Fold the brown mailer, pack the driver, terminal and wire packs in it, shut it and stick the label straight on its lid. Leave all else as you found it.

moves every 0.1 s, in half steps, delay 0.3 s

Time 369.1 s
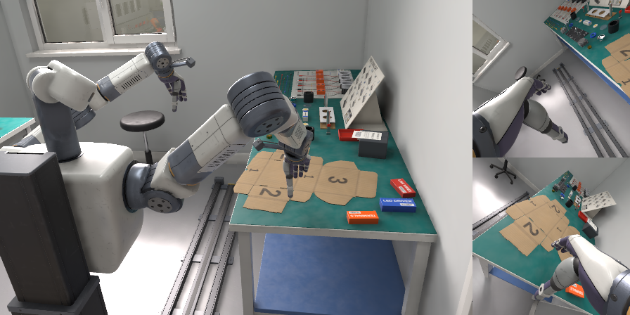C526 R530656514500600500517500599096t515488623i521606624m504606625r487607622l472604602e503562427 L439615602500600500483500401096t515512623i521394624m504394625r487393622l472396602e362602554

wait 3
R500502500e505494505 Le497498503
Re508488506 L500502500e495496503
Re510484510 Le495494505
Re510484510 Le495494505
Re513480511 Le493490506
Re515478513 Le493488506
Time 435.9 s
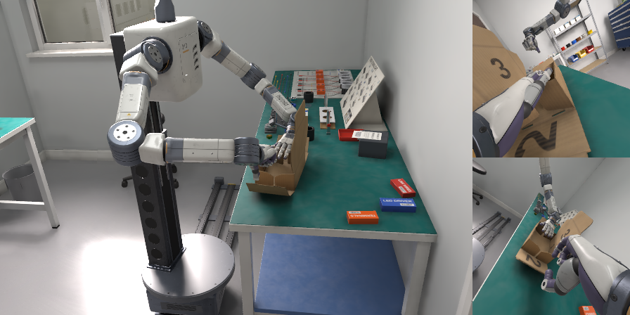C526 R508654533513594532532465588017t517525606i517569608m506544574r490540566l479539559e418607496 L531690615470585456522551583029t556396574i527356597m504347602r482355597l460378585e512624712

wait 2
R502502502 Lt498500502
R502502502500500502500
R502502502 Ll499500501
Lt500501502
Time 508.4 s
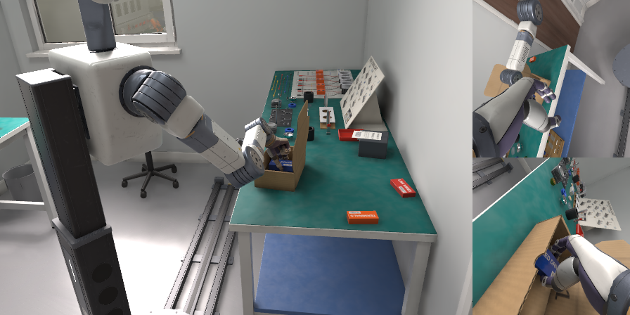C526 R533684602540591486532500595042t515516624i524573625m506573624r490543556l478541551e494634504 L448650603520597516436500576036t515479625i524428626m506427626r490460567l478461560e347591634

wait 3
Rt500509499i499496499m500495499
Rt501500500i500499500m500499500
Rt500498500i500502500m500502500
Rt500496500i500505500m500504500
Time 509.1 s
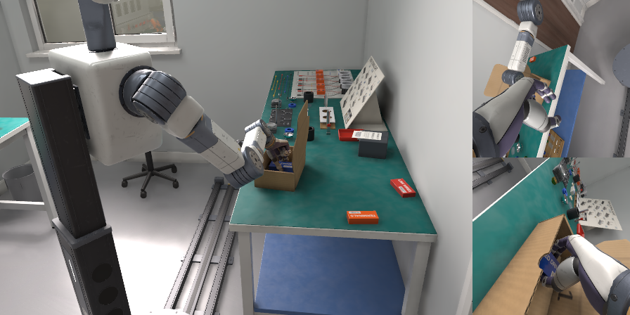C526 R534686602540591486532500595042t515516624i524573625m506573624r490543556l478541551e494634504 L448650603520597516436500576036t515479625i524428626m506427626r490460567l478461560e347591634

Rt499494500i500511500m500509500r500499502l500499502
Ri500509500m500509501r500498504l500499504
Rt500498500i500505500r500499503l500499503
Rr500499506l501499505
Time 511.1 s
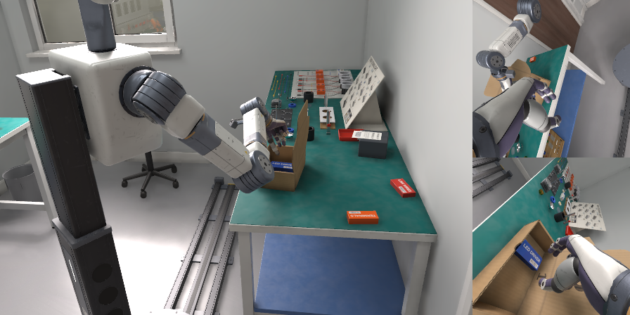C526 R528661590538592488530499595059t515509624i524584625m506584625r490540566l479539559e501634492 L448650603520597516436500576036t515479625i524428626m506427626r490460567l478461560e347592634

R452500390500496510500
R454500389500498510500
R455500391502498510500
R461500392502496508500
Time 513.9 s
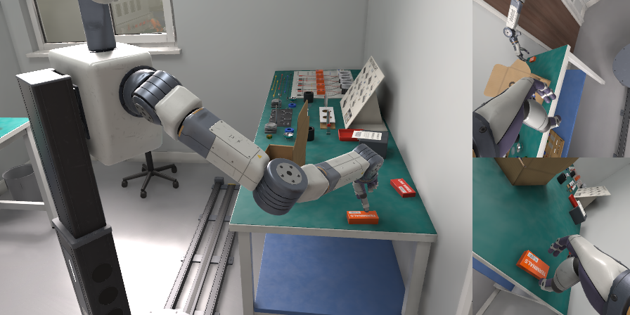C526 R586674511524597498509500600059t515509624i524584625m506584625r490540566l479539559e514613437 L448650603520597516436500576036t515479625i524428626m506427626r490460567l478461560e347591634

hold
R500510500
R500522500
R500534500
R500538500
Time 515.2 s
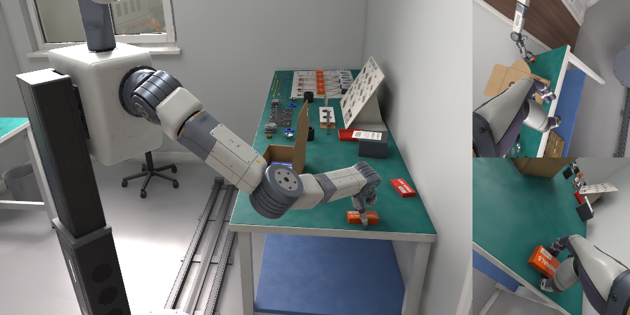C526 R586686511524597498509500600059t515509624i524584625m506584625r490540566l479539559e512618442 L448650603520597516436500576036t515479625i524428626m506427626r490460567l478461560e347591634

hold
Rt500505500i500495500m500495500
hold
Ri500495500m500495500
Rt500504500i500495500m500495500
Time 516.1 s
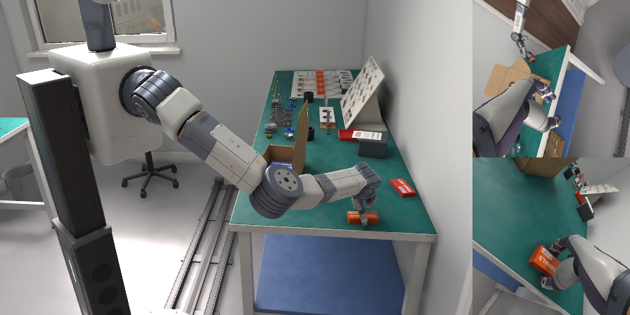C526 R586687511524597498508500600049t515514624i524578625m506578625r490540566l479539559e512618442 L448650603520597516436500576036t515479625i524428626m506427626r490460567l478461560e347591634

Rt499500500i500495500m500495500
Rt500504499i500498499m500498499
Rt501511498i500496499m500496498r500500498l500500498
Rt502519496i499495498m500494497r500500497
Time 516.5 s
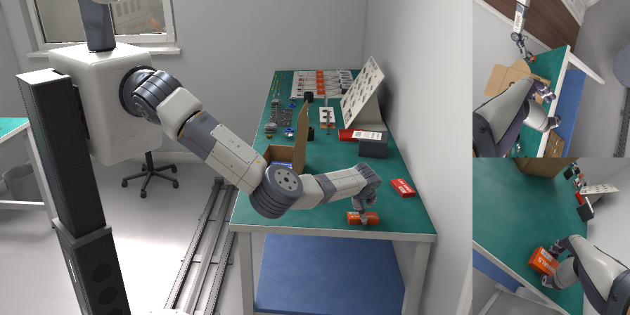C526 R586687511524597498508500600040t515518625i524573626m506573626r490540566l479539559e512618442 L448650603520597516436500576036t515479625i524428626m506427626r490460567l478461560e347591634

Rt502519497i499493499m500493498l501500497
Ri499491499m500492498r500500497l501501497
Rt501517497r500500497
Ri499490498l501501498
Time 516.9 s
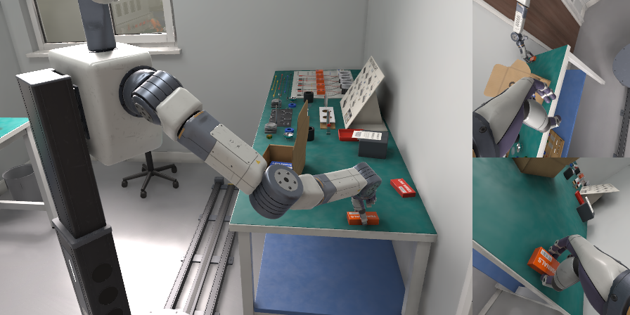C526 R586687511524597498508500600038t515519624i524571625m506572625r490540565l479539558e512618442 L448650603520597516436500576036t515479625i524428626m506427626r490460567l478461560e347591634

R500496500m500491497r500500497l500500498
R500488500
R500474500i499491498r500501497l500500498
R500454500
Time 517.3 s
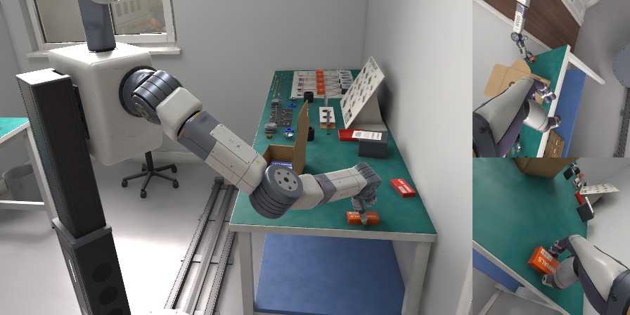C526 R586687511524597498508500600037t516520624i524572626m506572625r490540561l479540555e512618442 L448650603520597516436500576036t515479625i524428626m506427626r490460567l478461560e347591634

R500434500
R500416500r500501498l500501499
R500416500
R500432500
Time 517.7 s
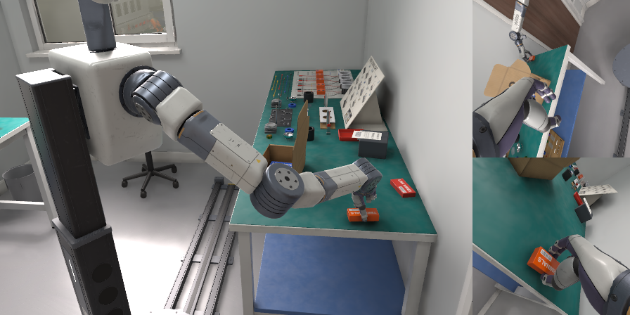C526 R586682511524597498508500600036t516520624i524571626m507571625r490541558l479540553e512616440 L448650603520597516436500576036t515479625i524428626m506427626r490460567l478461560e347591634

R498460500
R500480500r499501499l500501499
hold
hold
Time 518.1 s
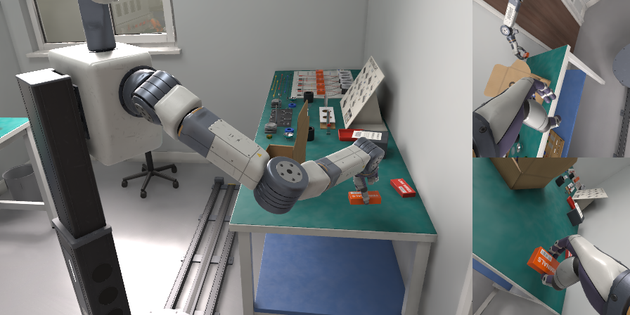C526 R586667511524597498508500600036t516520624i524571626m507571625r490542557l478541552e514610435 L448650603520597516436500576036t515479625i524428626m506427626r490460567l478461560e347591634

hold
R488500503
R472498504500502500500
R448498506e490482463
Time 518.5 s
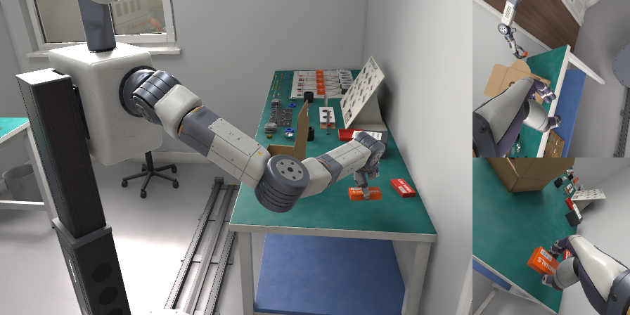C526 R586664511524597498508500600036t516520624i524571626m507571625r490542556l478542551e514609435 L448650603520597516436500576036t515479625i524428626m506427626r490460567l478461560e347591634

R428496508500504500500
R406494509500504500500
R392492513500506500500
R386492514500506500500
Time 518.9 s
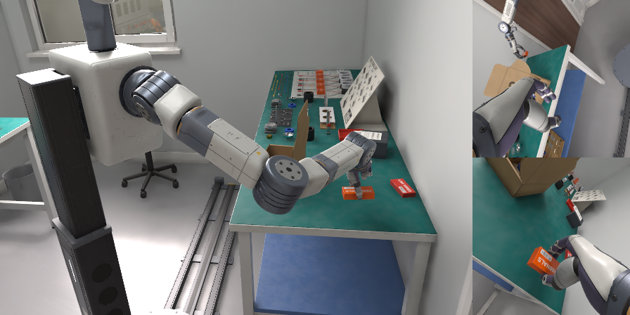C526 R579664512524597497509500600036t516520624i524571626m507571625r490542556l478542551e513608431 L448650603520597516436500576036t515479625i524428626m506427626r490460567l478461560e347592634

R385492516500506502500
R387492516500504502500
R385494516500504502500
R390494521500506500500
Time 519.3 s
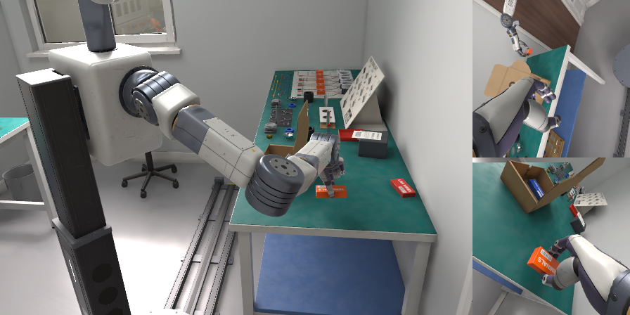C526 R558663515525597496513500599036t516520624i524571626m507571625r490542556l478542551e509602421 L448650603520597516436500576036t515479625i524428626m506427626r490460567l478461560e347592634

R392496529500506502500
R396496538500508502500
R400498548500508500500
R402500557500508500500
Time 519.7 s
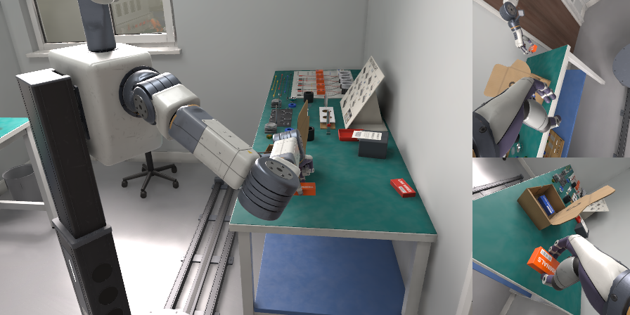C526 R535661519524597496517500599036t516520624i524571626m507571625r490542556l478542551e506601417 L448650603520597516436500576036t515479625i524428626m506427626r490460567l478461560e347592634

R410500562500506500500
R429500568500506500500
R452500577500506500500
R485500588500506500500
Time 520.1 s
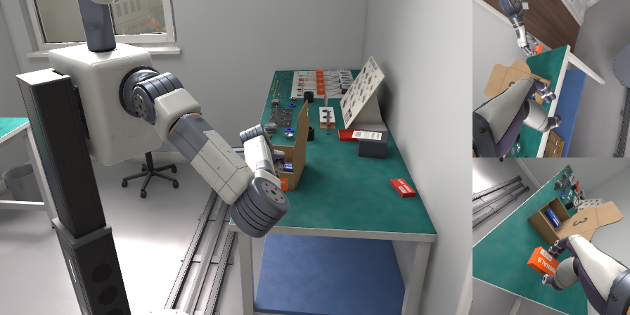C526 R515661529524597495522500598036t516520624i524571626m507571625r490542556l478542551e502616424 L448650603520597516436500576036t515479625i524428626m506427626r490460567l478461560e347592634

R515500593498506500500
R537500598500506500500
R546500602500506502500
R550500601500506500500
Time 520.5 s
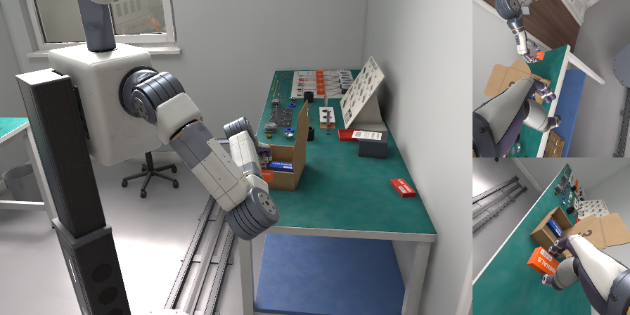C526 R508661545524597494526500596036t516520624i524571626m507571625r490542556l478542551e498632442 L448650603520597516436500576036t515479625i524428626m506427626r490460567l478461560e347592634

R552500601500504500500
R549506596502504500500
R545512588502504500500
R537530570502504500500
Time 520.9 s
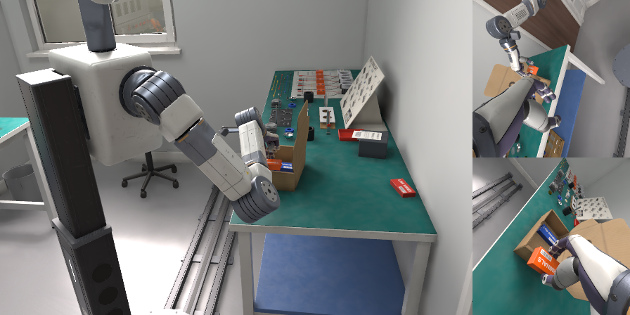C526 R517661565523597492530501595036t516520624i524571626m507571625r490542556l478542551e501637464 L448650603519597516436500576036t515479625i524428626m506427626r490460567l478461560e347592634

R526548549t502517496m499492498r500501500
R514568525
R509576510502502498500
R502574500
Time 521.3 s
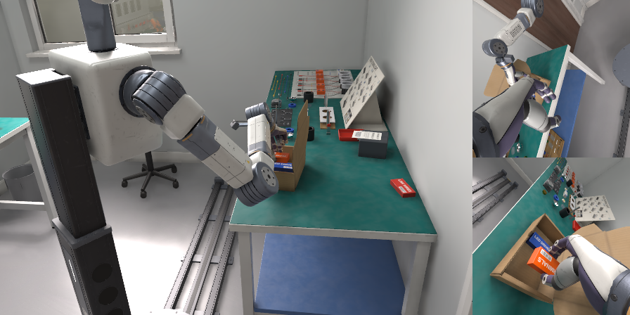C526 R526665581522597491533501594036t516520624i524571626m507571625r490542556l478542551e502636481 L448650603520597516436500576036t515479625i524428626m506427626r490460567l478461560e347592634

R502562498
R500546498
R500534500
R498520500
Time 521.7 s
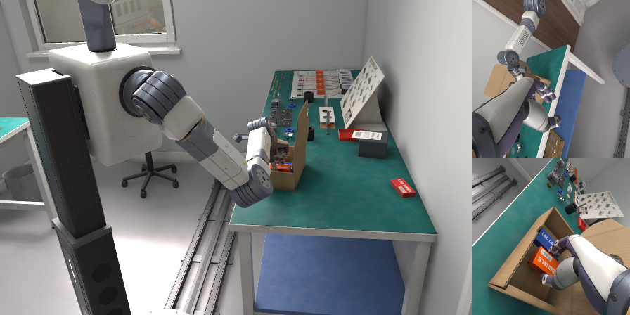C526 R527679584523597492534500594036t516520624i524571626m506571625r490543556l478542551e498638483 L448650603520597516436500576036t515479625i524428626m506427626r490460567l478461560e347592634

R500512500
hold
hold
hold
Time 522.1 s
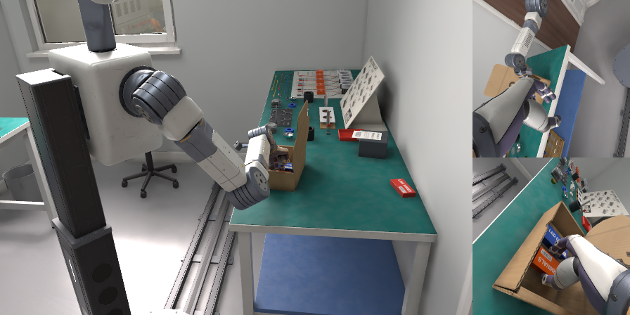C526 R527685584523597492534500594036t516520624i524571626m506571625r490543556l478542551e496640483 L448650603520597516436500576036t515479625i524428626m506427626r490460567l478461560e347592634

Rt500513498i500493499m500494499
Rt500504500i500498500m500498500
Rt500499500i500501500m500501500
Rt500497500i500503500m500503500
Rt500496500i500505500m500505500
